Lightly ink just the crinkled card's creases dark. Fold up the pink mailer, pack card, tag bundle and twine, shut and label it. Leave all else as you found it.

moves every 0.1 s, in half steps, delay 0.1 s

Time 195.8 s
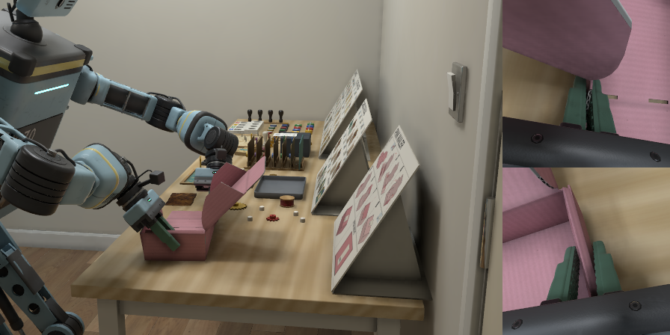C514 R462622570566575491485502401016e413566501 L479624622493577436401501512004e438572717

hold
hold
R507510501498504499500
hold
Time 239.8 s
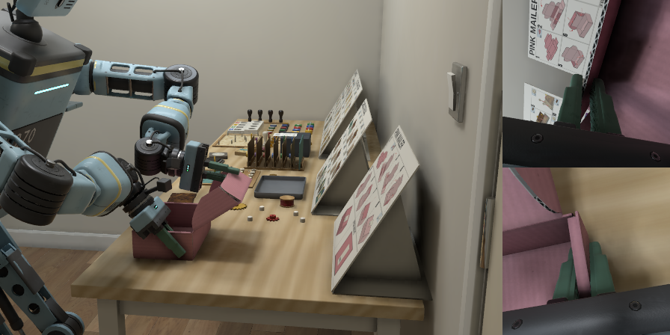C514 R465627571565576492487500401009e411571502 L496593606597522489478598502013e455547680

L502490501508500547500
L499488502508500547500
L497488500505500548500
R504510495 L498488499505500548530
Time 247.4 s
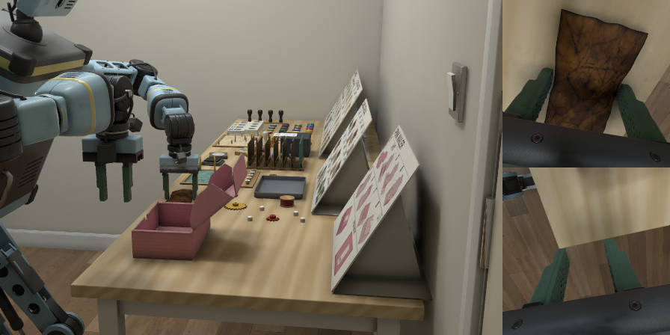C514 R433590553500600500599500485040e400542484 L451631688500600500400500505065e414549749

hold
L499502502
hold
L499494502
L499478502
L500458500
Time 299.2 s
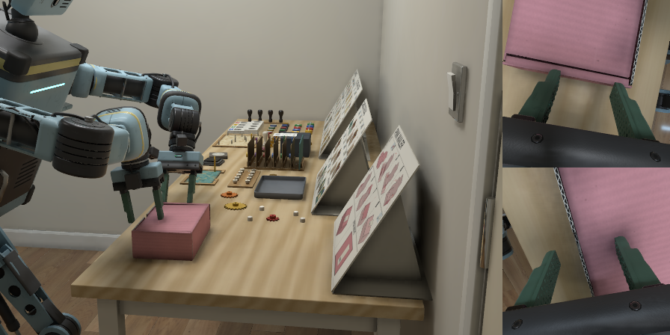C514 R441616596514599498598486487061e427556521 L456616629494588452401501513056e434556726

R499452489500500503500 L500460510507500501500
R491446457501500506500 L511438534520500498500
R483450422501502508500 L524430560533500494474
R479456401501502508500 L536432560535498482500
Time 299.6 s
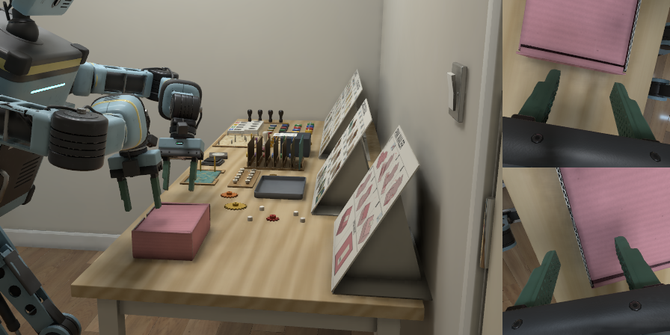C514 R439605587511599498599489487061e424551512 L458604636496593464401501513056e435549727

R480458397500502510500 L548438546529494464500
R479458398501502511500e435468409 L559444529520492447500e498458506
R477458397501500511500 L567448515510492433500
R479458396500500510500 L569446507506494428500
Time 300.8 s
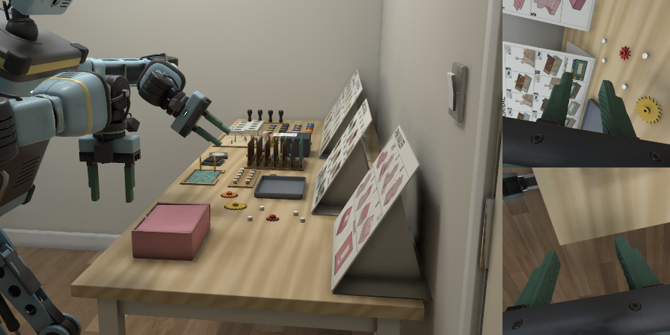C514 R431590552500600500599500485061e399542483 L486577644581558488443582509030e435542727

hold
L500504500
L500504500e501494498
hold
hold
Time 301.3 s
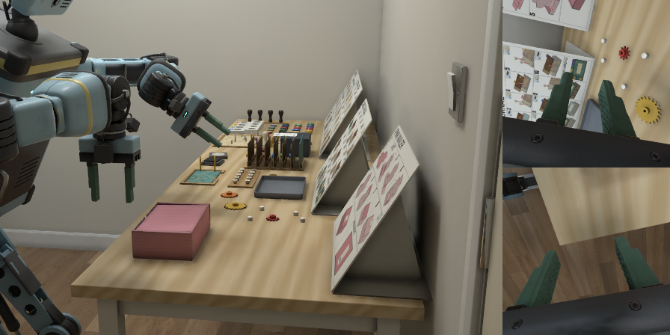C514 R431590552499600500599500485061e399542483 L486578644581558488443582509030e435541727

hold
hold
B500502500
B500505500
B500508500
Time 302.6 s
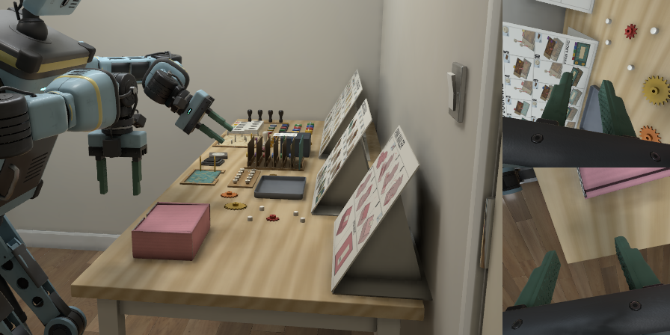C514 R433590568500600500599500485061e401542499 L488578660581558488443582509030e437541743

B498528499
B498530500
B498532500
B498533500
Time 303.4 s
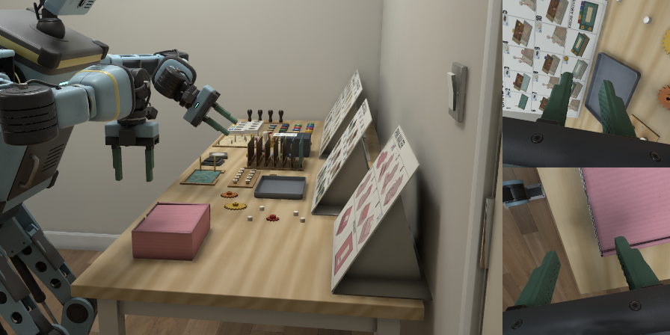C514 R436590594500600500599500485061e403542523 L490578686581558488443582509030e440541767

R499500502 B498538500
B498539499
B498540499
B498540500
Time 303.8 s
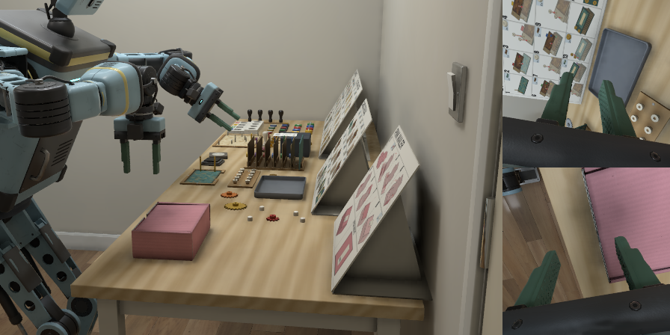C514 R437590613500600500599500485061e405542544 L492578705581558487443582509030e442541788

B498540500
B497540500
B497539500
B498539500
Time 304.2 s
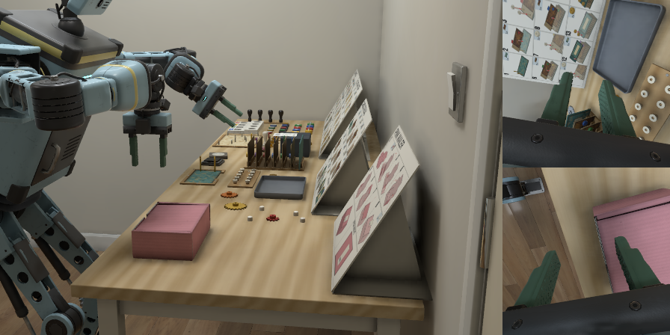C514 R439590628499600500599500485061e406542557 L494578721581558487443582509030e443541802

B498538499
B498537499
B498537500
B498536500
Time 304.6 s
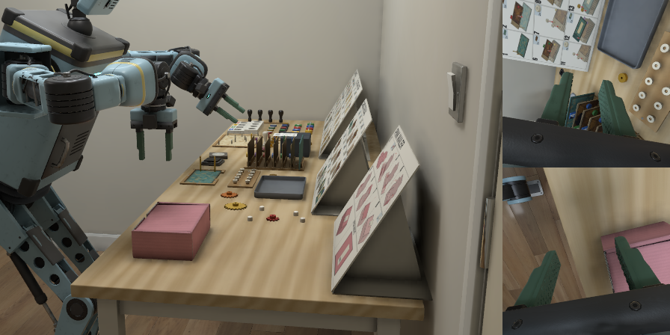C514 R440590645500600500599500485061e407542574 L495578737581558487443582509030e445541818

B498534500
B498532500
B499531500
B499530500
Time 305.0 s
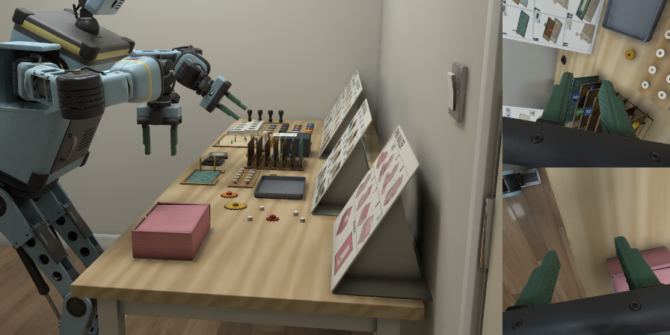C514 R442590660500600500599500485061e409542589 L497578752581558487443582509030e446541833

B498528500
B498526500
B499523499
B499521499
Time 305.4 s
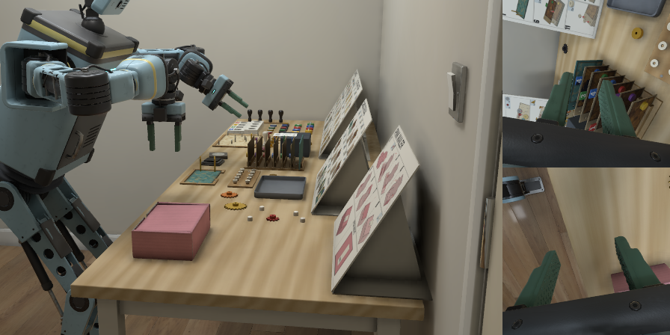C514 R443590672500600500599500485061e410542601 L498578764581558487443582509030e448541846

B499519500
B499517500
B499515500
B499512500
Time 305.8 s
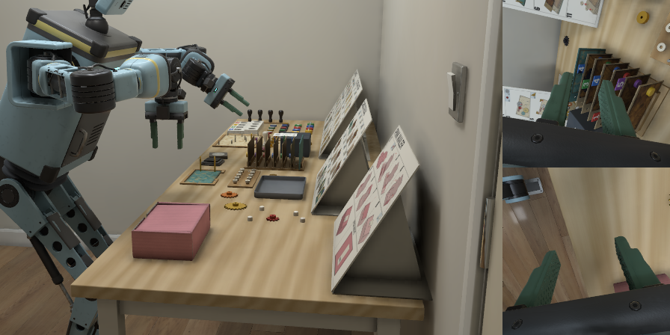C514 R444590680500600500599500484061e411542610 L499578772581558487443582509030e449541854

B500509500
B500507500
B500504500
hold
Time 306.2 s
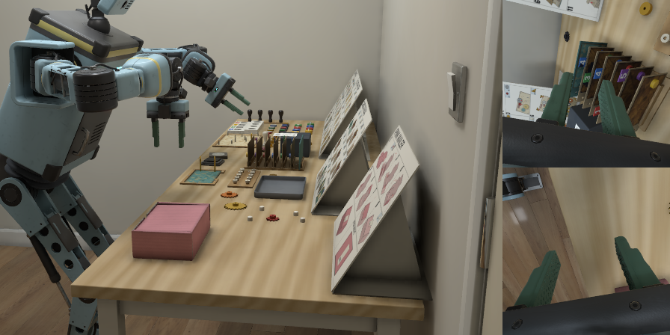C514 R444590683500600500599500484061e411542615 L499578776581558487443582509030e449541859

hold
hold
hold
hold
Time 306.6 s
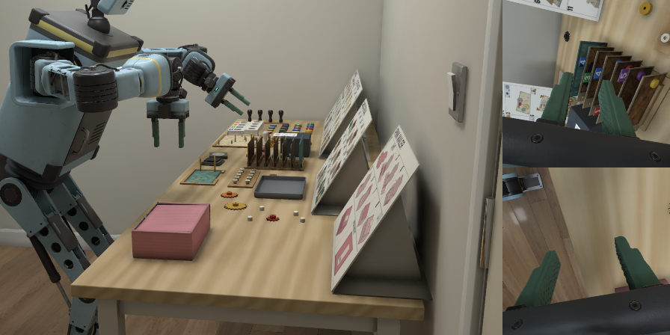C514 R444590683500600500599500484061e411542614 L499578775581558487443582509030e449541858

L512506546500496500500
L521512592500490500500
L521514614500488500500
L515514615500488500500
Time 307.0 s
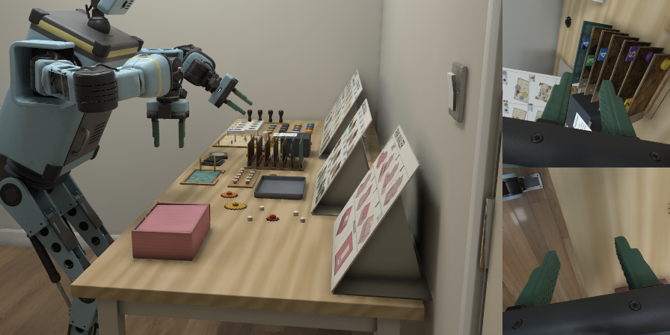C514 R444590683500600500599500484061e411542614 L502580788581558491443582506030e443542865

L508514612500488500500
L503514611500488500500
L503514611500488500500
L508514612500488500500
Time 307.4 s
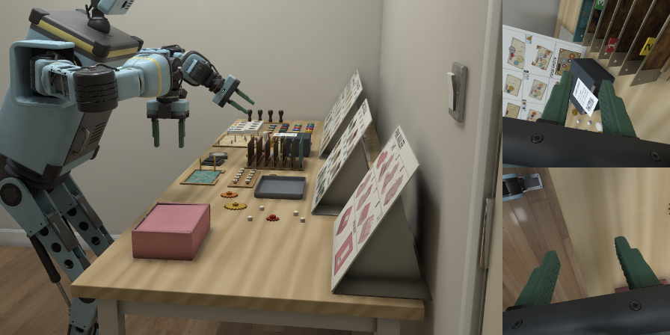C514 R444590683500600500599500484061e411542614 L504583816582558499442582501030e421542882

L509514610500488500500
L512516607500488500500
L518526589500492500500
L527538568
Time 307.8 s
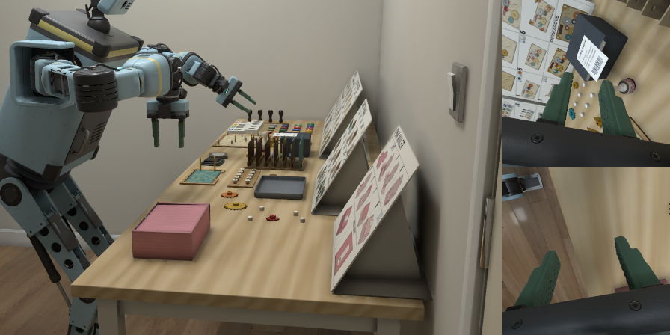C514 R444590683500600500599500484061e411542614 L505586836581558505442582496030e409542887

L539556534500504500500
L545564508500508500500
L528546497500508500500
hold
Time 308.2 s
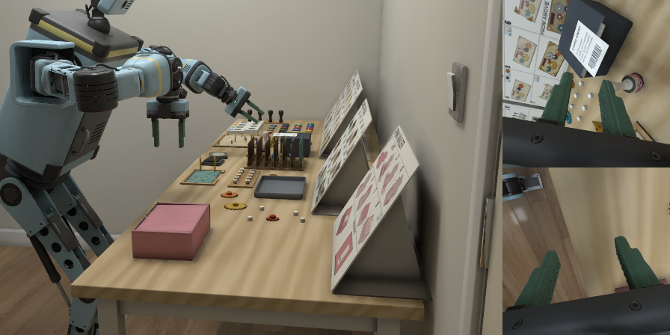C514 R444590683500600500599500484061e411542614 L514598843581558503442581498030e410543886

hold
L498498499
hold
hold
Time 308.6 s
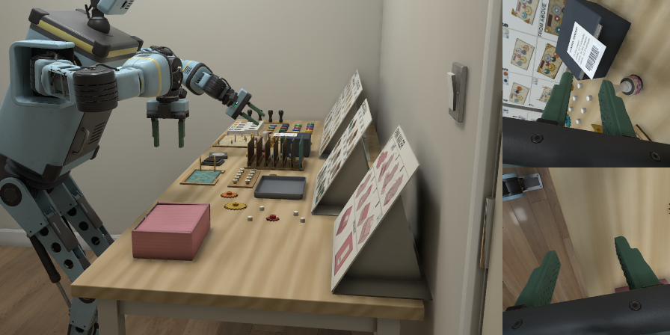C514 R444590683500600500599500484061e411542614 L514598843582558502442582499030e411544886

L501498498
hold
L501498498
L501500498
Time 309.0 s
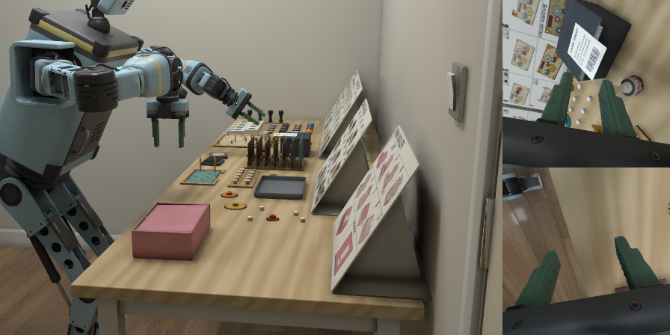C514 R444590683500600500599500484061e411542614 L514598842582558502442582499030e411544886

hold
hold
L517528495499510489496
L533556491498522480500
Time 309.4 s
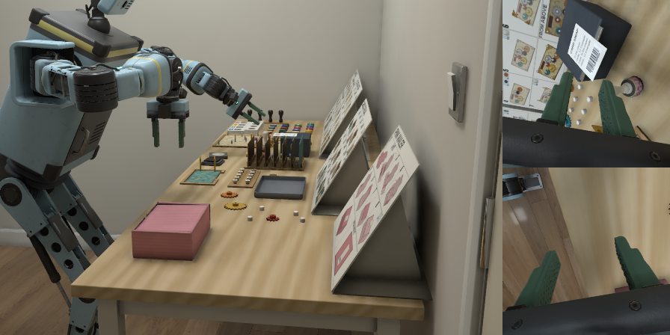C514 R444590683500600500599500484061e411542614 L515598842583556501444583499030e411544886

L536564488498522483500
L534552489499516489500
L533534491499508494500
L533518494
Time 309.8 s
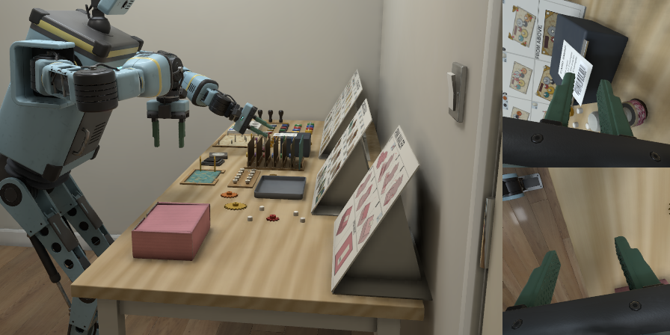C514 R444590683500600500599500484061e411542615 L523611840587547489453588506026e418550883

L532506495
L529500495
L518498497
hold
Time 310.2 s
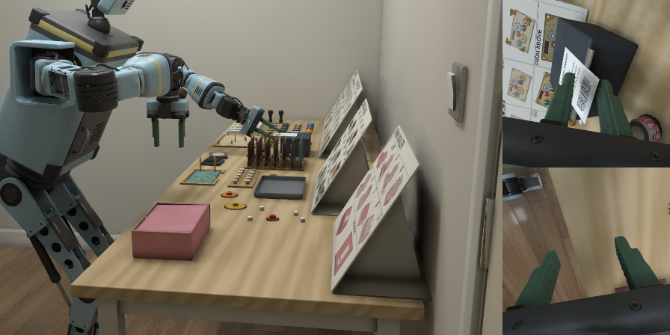C514 R444590683500600500599500484061e411542614 L529612839588547489453588506026e422552880

hold
L500500500500500500474
hold
hold
hold
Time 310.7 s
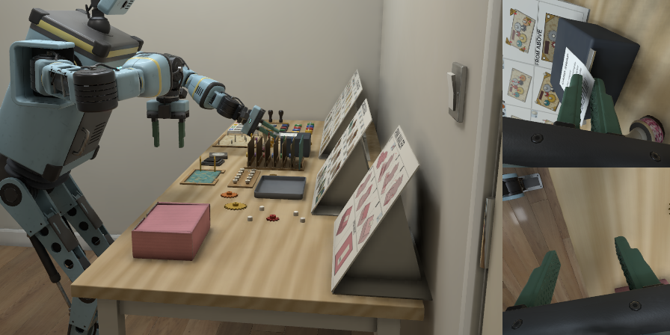C514 R444590683500600500599500484061e411542615 L530611839588547489454589506001e422552880

hold
hold
hold
hold
hold
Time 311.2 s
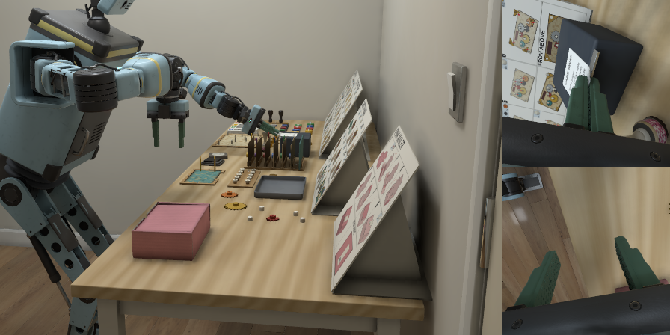C514 R444590683500600500599500484061e411542614 L530611839588546489454589506000e422552880

hold
L487498503
L476486504
L459474506
L457466506
L453464508
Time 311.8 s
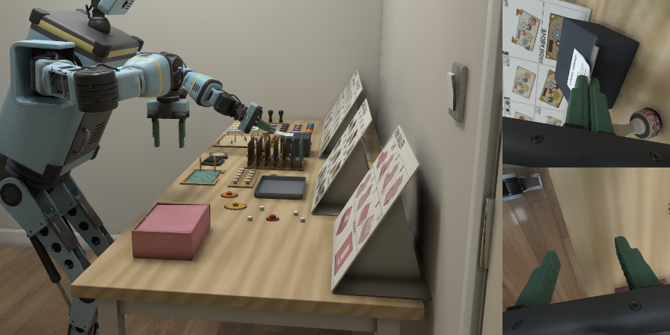C514 R444590683500600500599500484061e411542614 L524607840588547489453588506000e416548884

L450462508
L445460507
L444454509499500494500
L441436509498500483500
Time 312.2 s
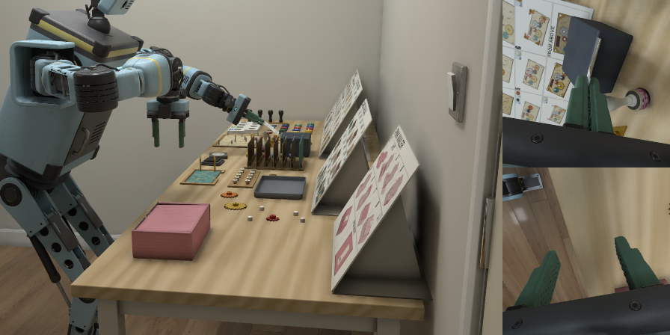C514 R444590683500600500599500484061e411542614 L514600841588547489453588506000e408544887

L444426509496502476500
L465450505497502482500
L489484501
L501500498
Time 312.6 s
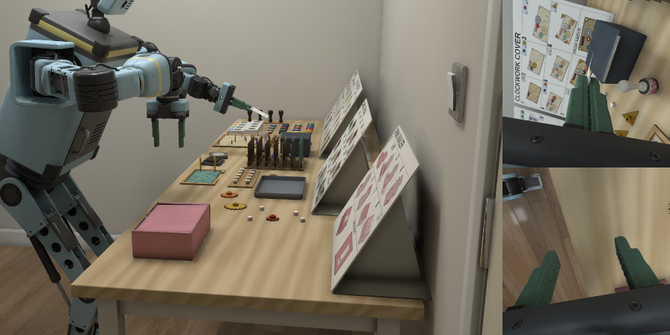C514 R444590683500600500599500484061e411542614 L503587843593535488465594505000e394539890

hold
hold
hold
L499500502
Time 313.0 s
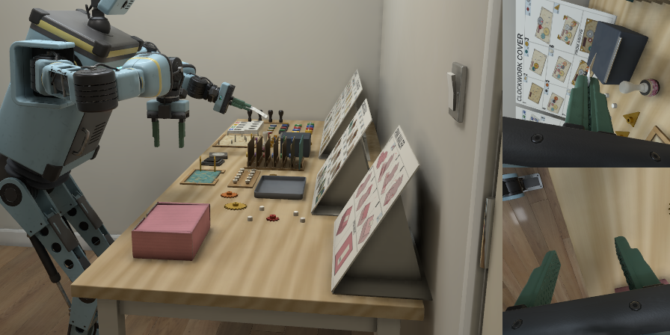C514 R444590683500600500599500484061e411542614 L503587843593534487466594505000e394539890

hold
hold
hold
B500499500
B500498500
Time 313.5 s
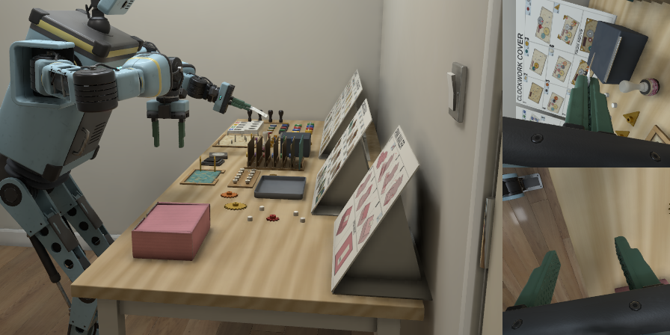C514 R444590683500600500599500484061e411542614 L503586843593534487466594505000e394539890

L500500500 B499495500
B499493500
B499490500
B499488500
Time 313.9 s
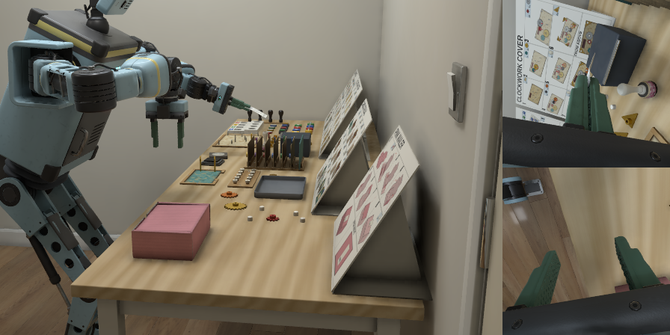C514 R443590681500600500599500484061e411542613 L502587841593534487466594505000e393539888

B499485500
B498483501
B498481501
B498479500
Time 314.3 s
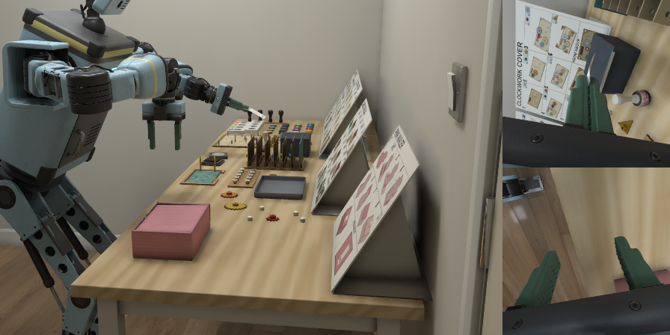C514 R442590673500600500599500485061e409542605 L500587833593534488466594504000e391539880

B497476500
B497474501
B497473501
B497471500
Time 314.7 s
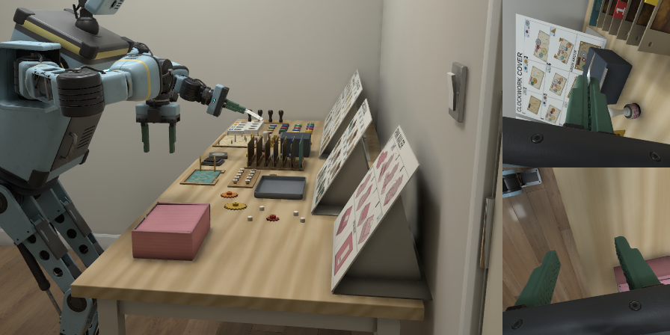C514 R439590664500600500599500485061e407542597 L497587824593534488466594504000e388539873

B497469500
B497468501
B496467501
B496465501
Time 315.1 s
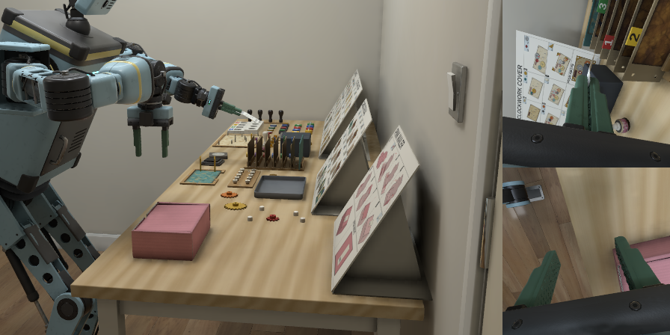C514 R435590649500600500599500485061e403542580 L493587809593534488466594504000e384539856

B496464501
B496463501
B496462500
B496461500
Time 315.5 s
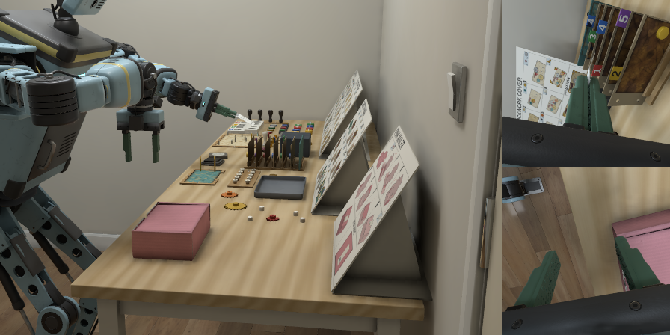C514 R432590636500600500599500485061e400542569 L489587796593534488466594504000e380539845

B496461501
B496460501
B496460501
B495460501
